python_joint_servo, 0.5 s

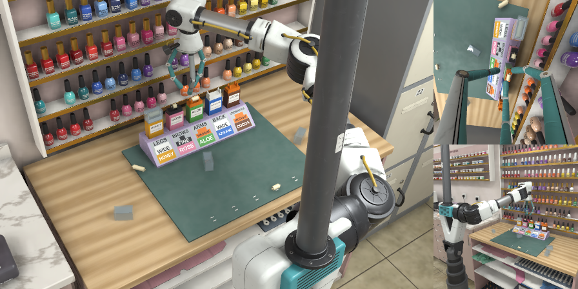R joints 114 27 -104 62 106 -92 54, 748 -245 218, 2 0 -100, 93 -37 2, 31, tips 0 -22 199, 19 11 199, -19 11 199. Torso joints 289. Base. Camera -329 477 1192, 58 -45 -68, -59 -81 4
arm.servo_j([1.982, 0.478, -1.813, 1.079, 1.848, -1.610, 0.949])
arm.gripper.move(0.031)
arm.move_thumb(0.000, -0.022, 0.199)
arm.move_index(0.019, 0.011, 0.199)
arm.move_middle(-0.019, 0.011, 0.199)
torso.move(0.289)
base.move(0.000, 0.000, 0.000)

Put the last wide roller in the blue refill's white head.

arm.servo_j([1.988, 0.307, -1.867, 1.191, 1.923, -1.512, 1.631])
arm.gripper.move(0.032)
arm.move_index(0.020, 0.011, 0.199)
arm.move_middle(-0.019, 0.012, 0.199)
